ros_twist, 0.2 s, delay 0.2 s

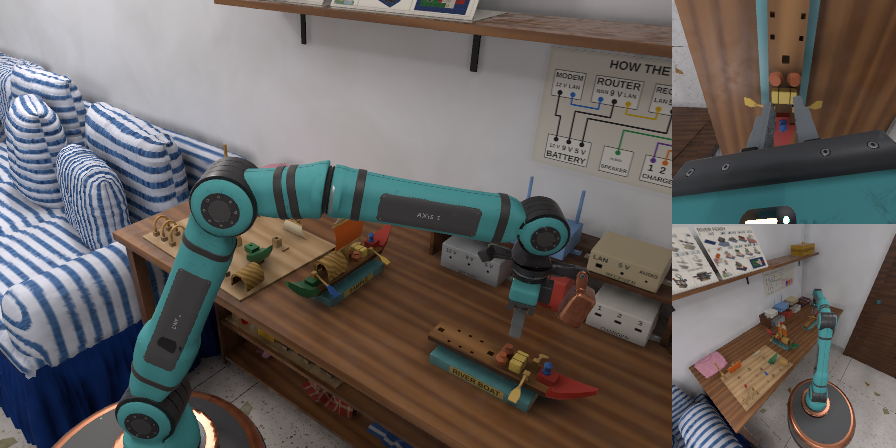R 534 -624 932, 0 3 -100, 95 32 1, 24. Base. Camera -299 -938 1609, 63 61 -48, 69 -73 -1

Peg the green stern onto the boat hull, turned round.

twist: {linear: {x: -0.017, y: 0.223, z: 0.096}, angular: {x: 0.00, y: -0.01, z: 0.82}}
gripper: {position: 0.040}
cmd_vel: {linear: {x: 0.000, y: 0.000}, angular: {z: 0.00}}
